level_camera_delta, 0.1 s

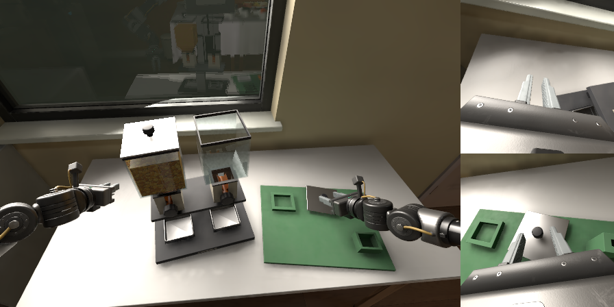R 369 693 493, -23 64 73, 95 -1 31, 50. L -391 587 459, 7 62 78, 100 0 -9, 20. Base. Camera 758, 0 69 72, 100 0 0

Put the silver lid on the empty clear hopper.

R495518513501500500492 L500500500500500500501 B500500500
